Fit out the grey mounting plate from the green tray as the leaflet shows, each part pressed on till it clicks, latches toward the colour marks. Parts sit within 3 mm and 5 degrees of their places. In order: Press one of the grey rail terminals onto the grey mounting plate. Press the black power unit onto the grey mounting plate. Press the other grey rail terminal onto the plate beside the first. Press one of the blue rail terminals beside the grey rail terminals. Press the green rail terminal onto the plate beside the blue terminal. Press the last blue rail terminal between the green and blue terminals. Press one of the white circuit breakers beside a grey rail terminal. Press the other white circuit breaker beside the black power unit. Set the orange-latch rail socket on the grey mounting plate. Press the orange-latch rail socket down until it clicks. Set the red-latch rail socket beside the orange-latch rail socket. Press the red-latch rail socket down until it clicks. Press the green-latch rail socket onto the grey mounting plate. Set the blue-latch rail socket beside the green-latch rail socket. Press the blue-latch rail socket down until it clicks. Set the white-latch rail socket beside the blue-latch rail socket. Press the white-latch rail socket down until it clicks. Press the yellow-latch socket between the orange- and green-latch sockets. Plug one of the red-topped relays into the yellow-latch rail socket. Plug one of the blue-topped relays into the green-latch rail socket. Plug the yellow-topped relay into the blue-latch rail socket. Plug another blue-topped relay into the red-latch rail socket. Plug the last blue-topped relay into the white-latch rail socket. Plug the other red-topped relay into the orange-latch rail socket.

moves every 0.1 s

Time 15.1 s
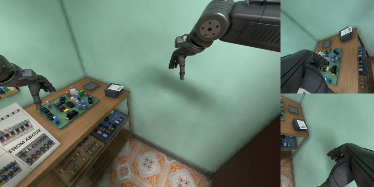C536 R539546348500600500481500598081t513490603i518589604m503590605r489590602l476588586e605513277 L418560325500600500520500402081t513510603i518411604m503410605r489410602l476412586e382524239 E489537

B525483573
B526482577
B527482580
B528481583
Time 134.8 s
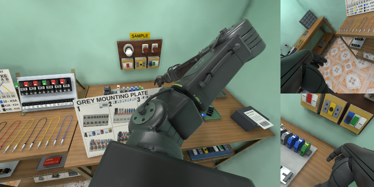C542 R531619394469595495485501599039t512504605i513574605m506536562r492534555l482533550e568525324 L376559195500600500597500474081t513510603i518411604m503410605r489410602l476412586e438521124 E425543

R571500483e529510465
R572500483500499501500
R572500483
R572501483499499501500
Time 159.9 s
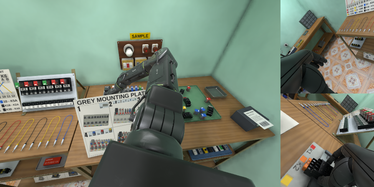C542 R455640379495600493401494491014t512521604i513556605m506537553r491536547l482535543e528552354 L376559195500600500597500474081t513510603i518411604m503410605r489410602l476412586e439521124 E425543

hold
hold
R501499499t502517495i502483494
Rt501500500i500499500
Rt500499500i500501500
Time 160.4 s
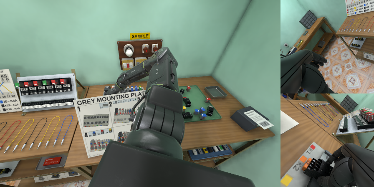C542 R455640379495600493401494491015t512520604i513557606m506537553r491536547l482535543e528552354 L376559195500600500597500474081t513510603i518411604m503410605r489410602l476412586e439521124 E425543

Rt500499500i500501500 L501500499
Rt500499500i500501500
Rt500498500i500502500
Rt500494500i500506500m500499504r500499503l500498502
Rt501496500m500499506l500499502
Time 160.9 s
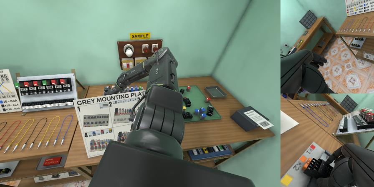C542 R455640379495600493401494491020t512516605i513561606m506537553r491536548l482535543e528552354 L376559195500600500597500474081t513510603i518411604m503410605r489410602l476412586e439521124 E425543

Rt501498500i500503500m500499507r500498506l501498505
Rm500500505l500500503
Rt500501500m500500504r500500503l500500502
R501498498r500500502l500500501
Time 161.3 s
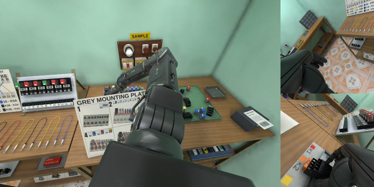C542 R455640379495600493401494491023t513514605i513564606m506536561r491534553l482534547e528552354 L376559195500600500597500474081t513510603i518411604m503410605r489410602l476412586e439521124 E425543

R501496498r500500502l500500501
R501492499l500500501
R501487499l500500501
R501481499
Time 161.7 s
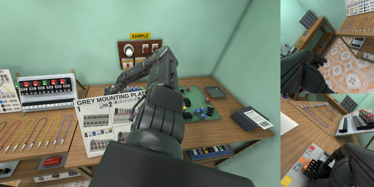C542 R455638379495600493401494491023t513515605i513564606m506536562r492534555l481533549e529550354 L376559195500600500597500474081t513510603i518411604m503410605r489410602l476412586e439521124 E425543

R501478499l501500501
R501478499
R501483499502499498500
R502489499506497496500
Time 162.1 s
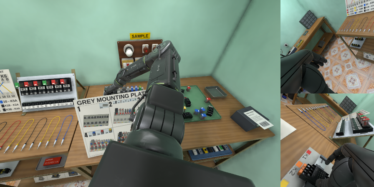C542 R455632379495600494401494491023t513515605i513564606m506536562r492534555l482533549e529545354 L376559195500600500597500474081t513510603i518411604m503410605r489410602l476412586e439521124 E425543

R502495499508496495500l500499501
hold
hold
R501499499
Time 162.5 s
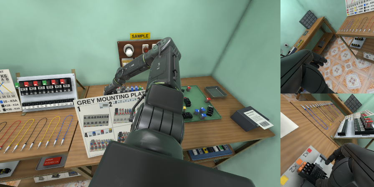C542 R455631379499600500401499487023t513515605i513564606m506536562r492534555l482532550e529543354 L376559195500600500597500474081t513510603i518411604m503410605r489410602l476412586e439521124 E425543

hold
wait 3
R502500499
hold
hold
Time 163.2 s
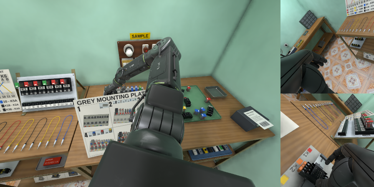C542 R455631379499600500401499487023t513515605i513564606m506536562r492534555l482532550e529543353 L376559195500600500597500474081t513510603i518411604m503410605r489410602l476412586e439521124 E425543

hold
Rt500503500i500496499
Rt500505500i500494499
hold
Rt500505500i500496500
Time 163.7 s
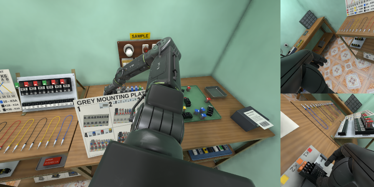C542 R455631379499600500401499487016t513519605i513559605m506536562r492534555l482532550e529543353 L376559195500600500597500474081t513510603i518411604m503410605r489410602l476412586e439521124 E425543

Rt500504500i500497500
Rt500504500i500497500
Rt500504500i500496500
Rt500504500
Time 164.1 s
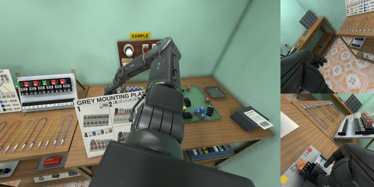C542 R456631379499600500401499487009t513524605i513555605m506536562r492534555l482532550e529543353 L376559195500600500597500474081t513510603i518411604m503410605r489410602l476412586e439521124 E425543

Rt500504500i500496500
Rt500505500i500496500
Rt499505500i500496500
Rt499505500i500496500
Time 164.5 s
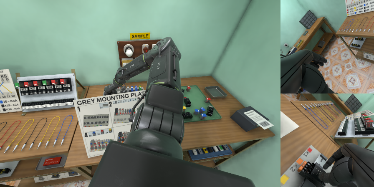C542 R456631379499600500401499487001t513529605i513550605m506536562r492534555l482532550e529543353 L376559195500600500597500474081t513510603i518411604m503410605r489410602l476412586e439521124 E425543

Rt499505500i500496500
Rt500505500i500496500
Rt500505500i500496500
Rt500504500i500495500
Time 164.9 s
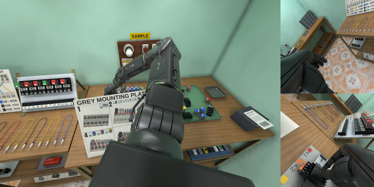C542 R456631379499600500401499487000t512535605i514546606m506536562r492534555l482532550e529543353 L376559195500600500597500474081t513510603i518411604m503410605r489410602l476412586e439521124 E425543

Rt500502499i500497499
R500500501t501508498i501493498m500500499r500500499l500500499
R500501503t501508497i502492497m500500498r500500497l501500498
R500503505t501506499i501497499m500500497
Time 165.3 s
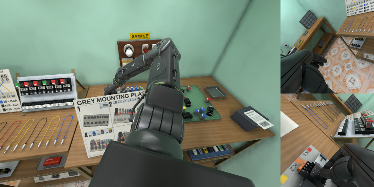C542 R455631380499600500401499487000t512534605i515542605m506536561r492534554l482532549e529543354 L376559195500600500597500474081t513510603i518411604m503410605r489410602l476412586e439521124 E425543

R500503505t501503499i500499500m500500499r500500499l500501499
R500503505t500502499i499501500m500500501r500500501
R500503505t500503499i500499500r500500502l500500501
R500504503t501506498i501497499r500500501
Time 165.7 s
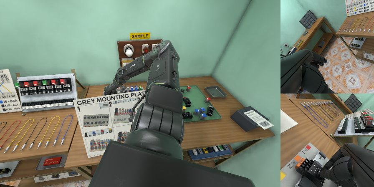C542 R455633382499600500401499487000t512533605i514543605m506536561r492534554l482533549e529546354 L376559195500600500597500474081t513510603i518411604m503410605r489410602l476412586e439521124 E425543

R500505502t501506498i501496499
R501506500t501506498m500500499r500500499l500500499
R501506499t501506498i501494498m500500498r500500498
R501507499i501495498l500501498
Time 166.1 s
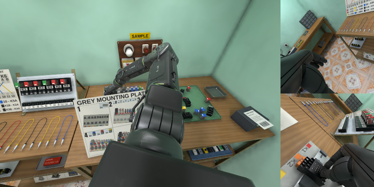C542 R455635382499600500401499487000t512535605i515543606m506536560r492534553l482533548e528548354 L376559195500600500597500474081t513510603i518411604m503410605r489410602l476412586e439521124 E425543

R501507499
R501507499m500500499r500501499
R501508499m500500499r500501499
R500511499t501509497i501490497m500500498r500501498l500500499
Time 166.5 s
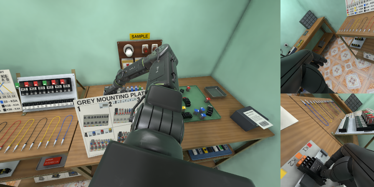C542 R455636383499600501401499487000t512536604i515544606m506536558r492535552l482534547e528549355 L376560195500600500597500474081t513510603i518411604m503410605r489410602l476412586e438522124 E425543

R500513500t501510496m500500497r500500498l500500498
R500515499i501489496r500500498
R500501501500500500500m500500497r500500498l501501498
R500501500t503511497r500500498
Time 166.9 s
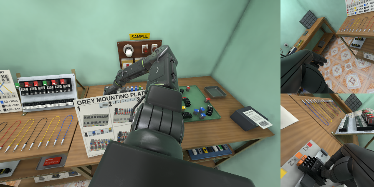C542 R454636383499600501401500487000t511536604i515542605m506536555r492535549l482534545e527550355 L376560195500600500597500474081t513510603i518411604m503410605r489410602l476412586e438522125 E425543

Rr500501498l500501498
Rm500501499
Rt502509497i500492497
Rt502508498i500494498m500501501r500500501l500499501
